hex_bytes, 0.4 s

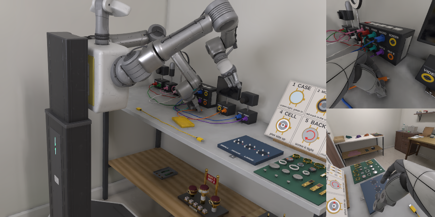R 377 400 1561, 58 82 -7, -13 1 -99, 16, tips 16 28 122, 18 74 123, 7 47 80, -11 43 72. L 249 652 1933, 57 82 10, 19 -1 -98, 0, tips 18 -39 121, 19 -61 123, 7 -47 78, -11 -44 69. Base. Camera 655, 2 32 95, 100 -6 0

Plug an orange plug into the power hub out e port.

8017FC804800800800D9080080080080080080080080080080080080085B80C766800800800FFF7FC82180E7F37D78138017FE7C28007FF7C5800800800
